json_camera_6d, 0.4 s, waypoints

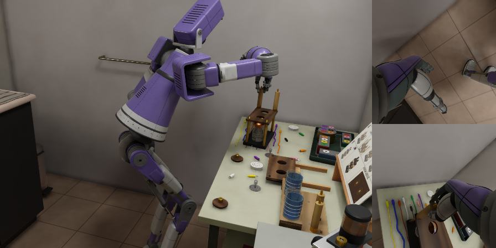R 419 -187 1894, -5 93 37, 92 -10 38, 17, tips 15 30 124, 24 63 126, 6 60 125, -10 40 64. L -248 240 2162, -28 82 -50, -4 -53 -85, 96, tips 15 12 123, 21 -106 124, 4 -106 125, -13 -107 122. Base. Camera 1512, 5 -93 -37
{"right": {"position": [0.419, -0.187, 1.894], "rotation": [-0.395, -0.354, 0.848, 0.917, -0.104, 0.384], "gripper": 0.017, "thumb": [0.015, 0.030, 0.124], "index": [0.024, 0.063, 0.126], "middle": [0.006, 0.060, 0.125], "ring": [-0.010, 0.040, 0.064]}, "left": {"position": [-0.248, 0.240, 2.162], "rotation": [0.960, 0.219, -0.176, -0.036, -0.527, -0.849], "gripper": 0.096, "thumb": [0.015, 0.012, 0.123], "index": [0.021, -0.106, 0.124], "middle": [0.004, -0.106, 0.125], "ring": [-0.013, -0.107, 0.122]}, "base": [0.000, 0.000, 0.000]}

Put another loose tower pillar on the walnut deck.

{"right": {"position": [0.419, -0.188, 1.893], "rotation": [-0.209, -0.368, 0.906, 0.977, -0.033, 0.211], "gripper": 0.001, "thumb": [0.019, 0.060, 0.112], "index": [0.022, 0.047, 0.119], "middle": [0.006, 0.045, 0.118], "ring": [-0.010, 0.040, 0.060]}, "left": {"position": [-0.248, 0.239, 2.162], "rotation": [0.960, 0.219, -0.176, -0.036, -0.527, -0.849], "gripper": 0.096, "thumb": [0.015, 0.012, 0.123], "index": [0.021, -0.106, 0.124], "middle": [0.004, -0.106, 0.125], "ring": [-0.013, -0.107, 0.122]}, "base": [0.000, 0.000, 0.000]}
